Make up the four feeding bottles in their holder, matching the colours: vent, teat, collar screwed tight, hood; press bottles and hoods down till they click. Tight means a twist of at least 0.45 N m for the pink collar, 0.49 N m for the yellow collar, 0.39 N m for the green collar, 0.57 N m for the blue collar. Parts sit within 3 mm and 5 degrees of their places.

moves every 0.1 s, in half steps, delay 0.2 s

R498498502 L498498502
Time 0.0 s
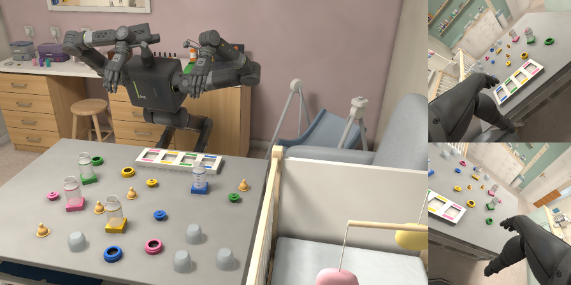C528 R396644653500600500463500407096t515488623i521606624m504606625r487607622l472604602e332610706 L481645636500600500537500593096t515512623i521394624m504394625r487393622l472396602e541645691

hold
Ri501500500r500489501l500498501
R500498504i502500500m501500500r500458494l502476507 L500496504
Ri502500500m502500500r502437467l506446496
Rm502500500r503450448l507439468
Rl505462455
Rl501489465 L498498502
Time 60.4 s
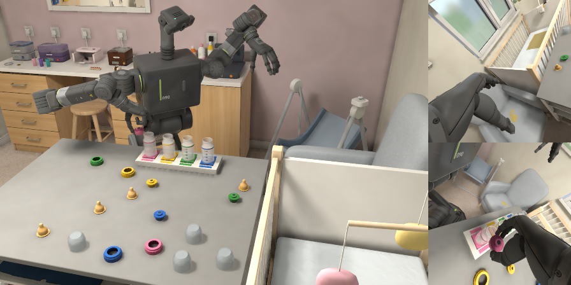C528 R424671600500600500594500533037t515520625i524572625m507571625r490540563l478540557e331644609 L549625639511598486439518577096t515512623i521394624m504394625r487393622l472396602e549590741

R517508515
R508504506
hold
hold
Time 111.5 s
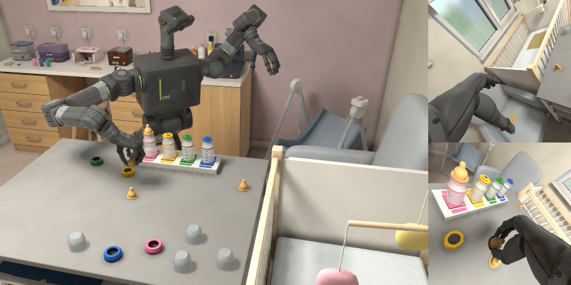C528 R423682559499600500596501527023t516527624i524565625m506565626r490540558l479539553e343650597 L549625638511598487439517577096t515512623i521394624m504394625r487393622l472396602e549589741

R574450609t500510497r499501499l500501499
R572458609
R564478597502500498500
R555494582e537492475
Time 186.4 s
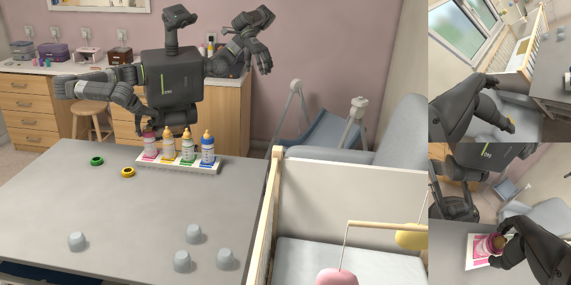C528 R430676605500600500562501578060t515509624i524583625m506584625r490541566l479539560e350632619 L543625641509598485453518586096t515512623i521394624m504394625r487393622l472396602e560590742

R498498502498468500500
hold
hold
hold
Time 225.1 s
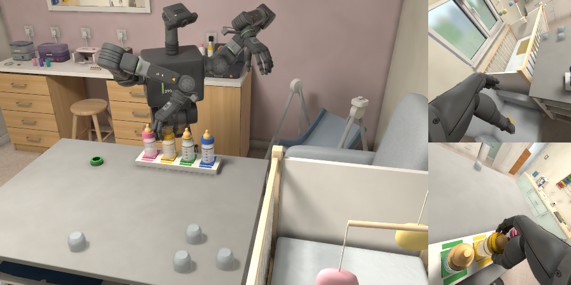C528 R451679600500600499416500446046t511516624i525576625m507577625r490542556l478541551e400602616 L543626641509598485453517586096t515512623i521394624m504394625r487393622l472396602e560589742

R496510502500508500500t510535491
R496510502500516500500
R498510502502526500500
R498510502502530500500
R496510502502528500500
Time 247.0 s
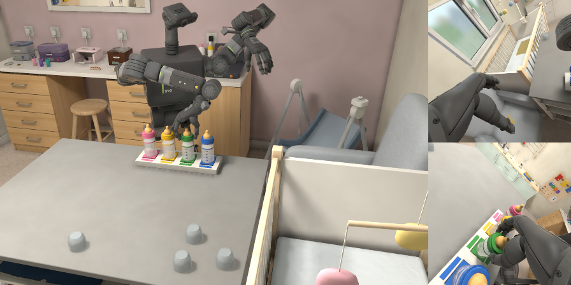C528 R471679595500600500400500501049t515513624i524577625m505578624r490543556l478542551e425613616 L543625641509598485453518586096t515512623i521394624m504394625r487393622l472396602e559588742

R498492504500388500500t499495500i500505500m500505500r500500501l500500501
R498492504500386500500i500506500m500506500r500500503l500498504
R498494502500386500500t500497500m501503500r500499504l500499503
R498494502500388498500t501500500m501501500r500498507l500499504
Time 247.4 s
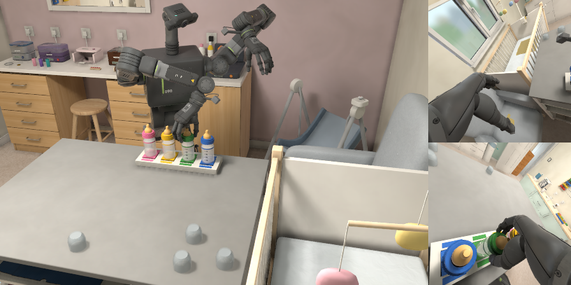C528 R471679595500600501423500436056t515510624i524581625m505582624r490543557l478542551e418607617 L543625641509598485453518586096t515512623i521394624m504394625r487393622l472396602e559589742

R498494502500386498500m501500501
R498492502500388500500m500500501r499500503l501498504e396506492
R496494502500386500500r500500502e392516496
R496494502500388500500r500500502l501499503
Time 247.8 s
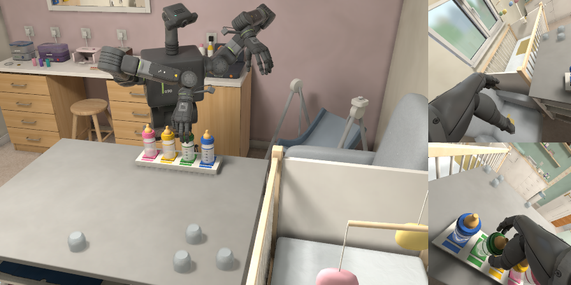C528 R471678595500600501493501400060t515509624i524584625m506584625r490541564l478540556e400605614 L543625641509598485453517586096t515512623i521394624m504394625r487393622l472396602e559589742

R496496502500394498500e406538498
R498494500500402498500r500499501
R498496498500410498500
R498498498500414500500
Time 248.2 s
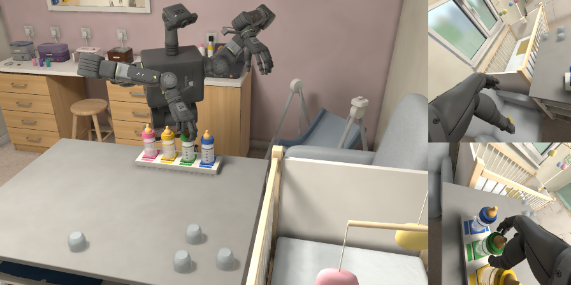C528 R471677595499600500564501423060t515509624i524584625m506584625r490541566l479539559e379609614 L543625641509598485453518586096t515512623i521394624m504394625r487393622l472396602e560589742

R498500498500418500500
R498500500502416500500e489580480
R498500500500414500500e505600474
R496502500500408500500
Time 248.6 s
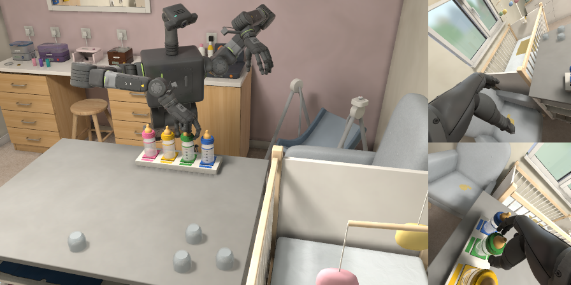C528 R471676595499600500596501472060t515509624i524584625m506584625r490540566l479539559e371618613 L543625641509598485453518586096t515512623i521394624m504394625r487393622l472396602e560589742

R498500500500402500500
R500498500500394500500
R500498502500388500500
R500498502500392498500e597514486
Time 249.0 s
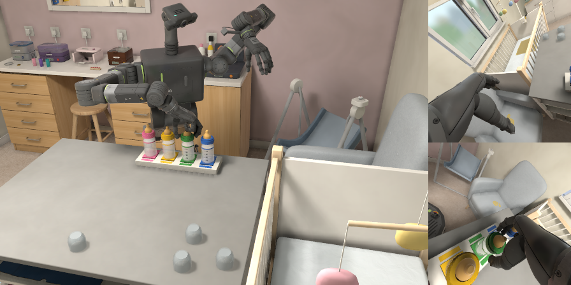C528 R470676595499600500593501536060t515509624i524584625m506584625r490540566l479539559e375634608 L543626641509598485453517586096t515512623i521394624m504394625r487393622l472396602e560589742

R500500502500410500500
R500498502498434500500
R498498502498464500500
hold
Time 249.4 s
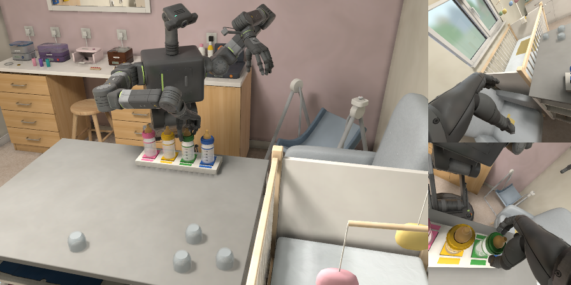C528 R471676595500600500549500587060t515509624i524584625m506584625r490540566l479539559e393639605 L543626641509598485453517586096t515512623i521394624m504394625r487393622l472396602e560589742

hold
hold
hold
hold
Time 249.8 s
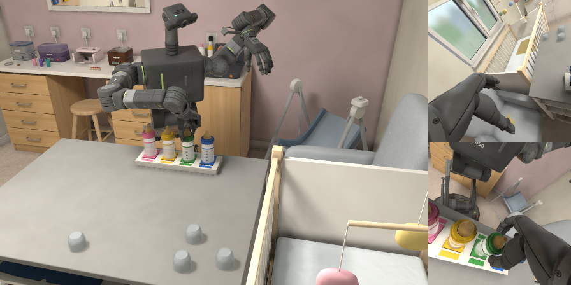C528 R471676595500600500540500592060t515509624i524584625m506584625r490540566l479539559e397639605 L543626641509598485453517586096t515512623i521394624m504394625r487393622l472396602e560589742

Rt500505500i500496500m500497500
R498500502500502500500t500506500i500494500m500495500
R498502502t500506500m500495500
R498504502t500505500i500495500m500495500
R498504502t500499500i499500500m500495500
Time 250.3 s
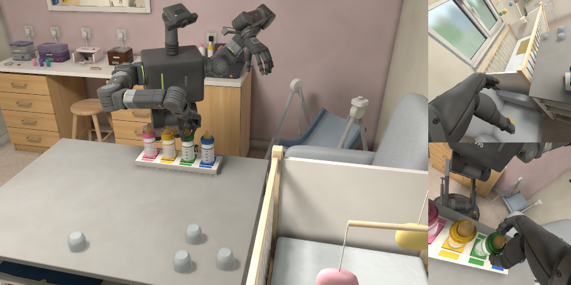C528 R471677595500600500541500591052t515513624i524579625m506581625r490540566l479539559e397639605 L543626641509598485453517586096t515512623i521394624m504394625r487393622l472396602e560589742

R496506500t500505500i499498500m500498499
R496506500t501518497i499492499m500493498r500501498l500500498
R496506500t502531493i499486498m500488496r500500497
R498508500t502533492i499484497m500485496r500500497l501500497
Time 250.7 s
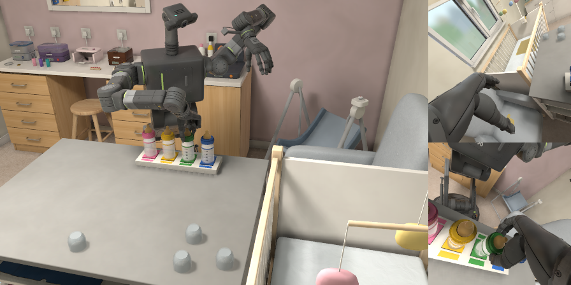C528 R471677595500600500541500591049t515514624i524578625m506578625r490540566l479539559e397639605 L543626641509598485453517586096t515512623i521394624m504394625r487393622l472396602e560589742

R498510502500504502500t502533492i498483497m500484496r500500497
R496520500500522502500i498483497r500500497l501501497
R492528498500546500500r500500497e448510500
R492530496500576500500t503533491r500500497l500500498e418508505
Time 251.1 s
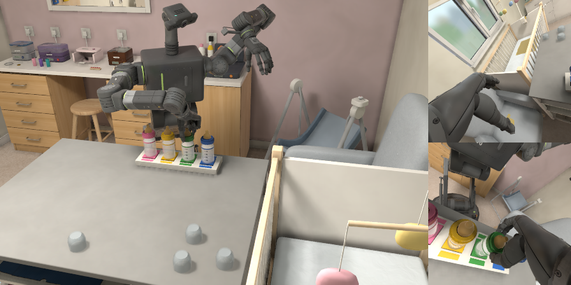C528 R471678595500600500543500590046t515516624i524577625m507577624r490540562l479539556e397640605 L543626641509598485453517586096t515512623i521394624m504394625r487393622l472396602e560589742

R492530496502600502500r500500497l500500498e399502512
R492530496502612502500e401494516
R494530498502610502500e413478521
R494530498502602502500r500501498l500501499e433460521
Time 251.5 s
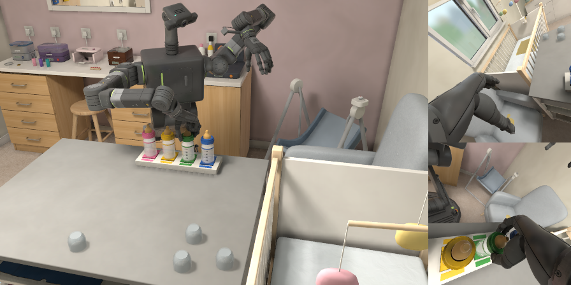C528 R471678595500600500584500554046t513517624i524577625m507578624r490540559l479540553e383639606 L543625642509598485453518586096t515512623i521394624m504394625r487393622l472396602e560589742

R494530500502592502500e457454518
R494530500502586502500e475452515
R494530500502584502500r499501499l500501499
R492530500502582502500e512458506
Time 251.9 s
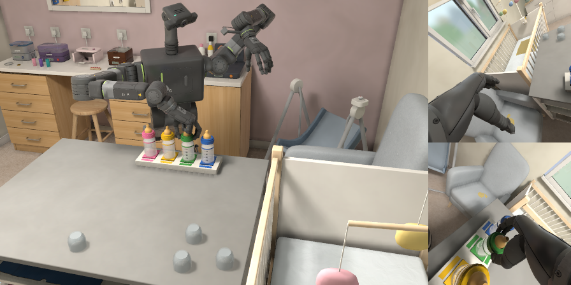C528 R471678595501600499599499488046t513517624i524577625m507578624r491541557l479541552e370630610 L543625642509598485453518586096t515512623i521394624m504394625r487393622l472396602e560589742

R492530500502586502500e528464501
R492530500504594502500r500502499e546468496
R494530500504600502500
R494530502504608502500
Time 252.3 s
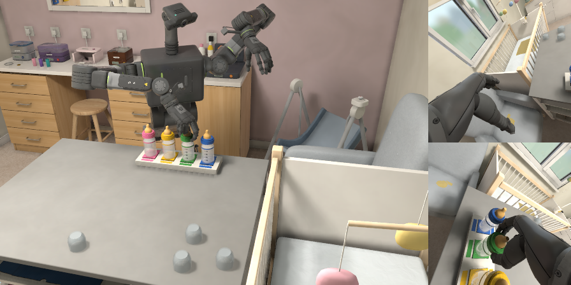C528 R471678595501600499576498435046t513517623i524577625m507578624r490542556l478542551e372620612 L543625642509598485453518586096t515512623i521394624m504394625r487393622l472396602e560589742

R494528502502612504500e606484490
R494528500502614504500e610486494
R494528500504614504500e610498498
R494526502504618502500e608512500
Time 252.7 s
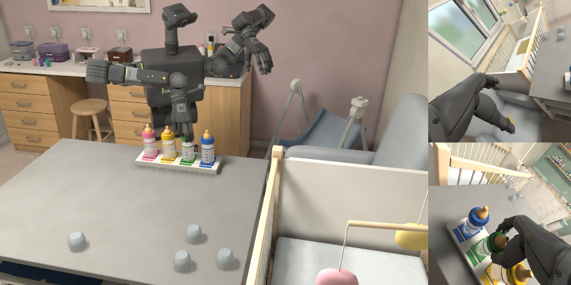C528 R471678595502600499512499401046t513517623i524577625m507578624r490543556l478542551e387614610 L543625642509598485453518586096t515512623i521394624m504394625r487393622l472396602e560589742

R494526502504616502500e604518504
R496526502502614502500e596506514 Le502502500
R496526502504614502500e593492526
R496526502504616502500e587490530
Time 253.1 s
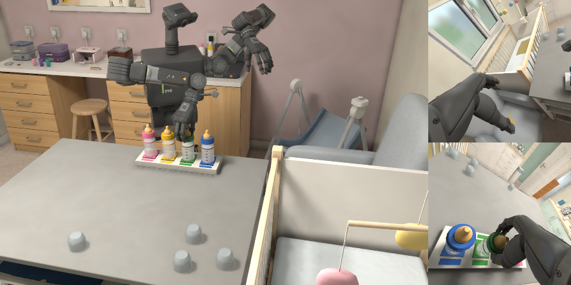C528 R471678595502600499437500422046t513516624i524577625m507578624r490543556l478542551e407613611 L543625642509598485453518586096t515512623i521394624m504394625r487393622l472396602e559589742

R498524500504610502500e563518515
R498524500502590500500e542534502
R496524502502564500500e532514507
R496524502502534500500e522500509
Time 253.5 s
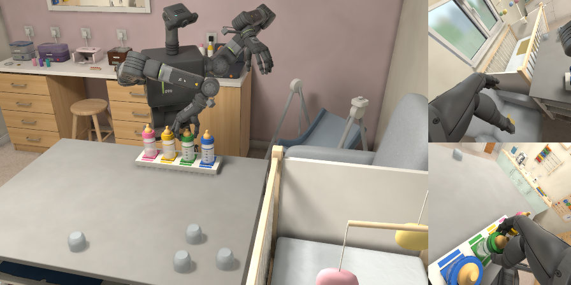C528 R471678595500600499401500489046t513516624i524576625m507577624r490543556l478542551e423611616 L543625642509598485453518586096t515512623i521394624m504394625r487393622l472396602e559589742

R498524502502514500500
hold
hold
R498522502t504532493i498486498
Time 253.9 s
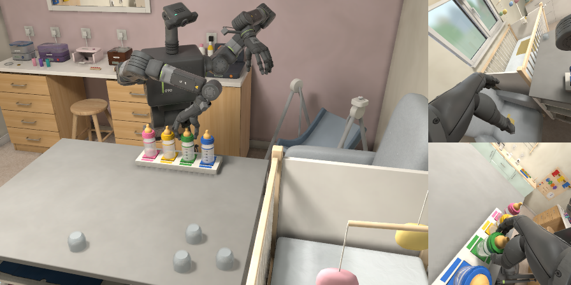C528 R471679595500600499401500511046t513516624i524576625m507577624r490543556l478542551e426611618 L543625642509598485453518586096t515512623i521394624m504394625r487393622l472396602e559588742

R500518500t502516498i499493499m500493499
R500512500502496500500t500499500i500500501m500499500e502518492
R500510500502476500500i500501500m500501500e492516490
R500508500502452500500t500499500i500501500m500501500e482508489
R500500500500422500500t500499500i500502500m500502500e472494491
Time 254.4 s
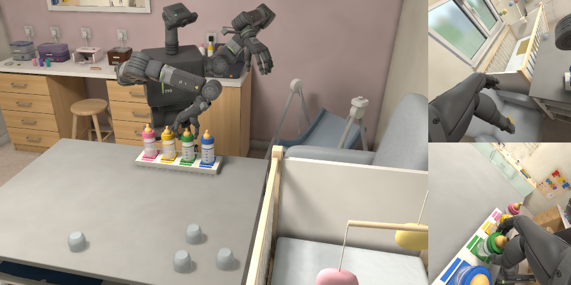C528 R471679595500600499400500509049t513514624i525577625m507578624r490543556l478542551e426612617 L543626641509598485453518586096t515512623i521394624m504394625r487393622l472396602e560589742

R498496502498402500500t500497500i500503500m500503500
R498494504498390500500t501495500i500505500m500506501r500499502l500499501
R498490502500386500500t501496500i499504500r500498506l500498505
R498494502502388500500t501498500m500502500r500498505l500499504e422472495
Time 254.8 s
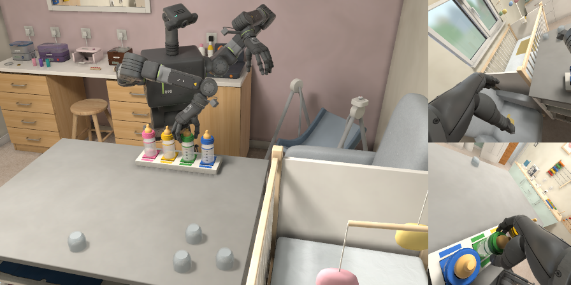C528 R471679595500600500412500453054t513512624i525580625m507581624r490543556l478542551e420611615 L543626641509598485453517586096t515512623i521394624m504394625r487393622l472396602e560589742

R496496500500388500500m500499500r500497504l500499503
R498494502500386500500i500501500r500499505l501498503
R498494502500386500500t501501500l501499503e396508492
R498494502500386498500r500501503
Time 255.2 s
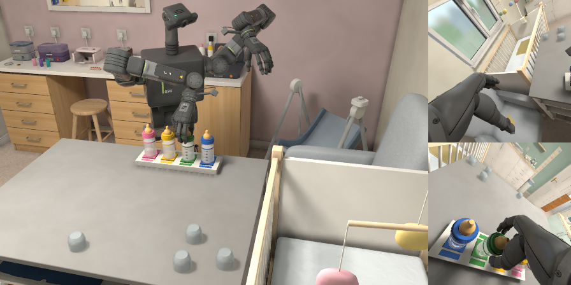C528 R471678595500600500472500404060t514509624i524583625m507584625r490540562l478540555e405606614 L543625641509598485453517586096t515512623i521394624m504394625r487393622l472396602e560589742

R496494500500388498500l500500502e394524500
R496494500500394500500r500500501
R496494500500402500500l500500501
R498498500502410500500
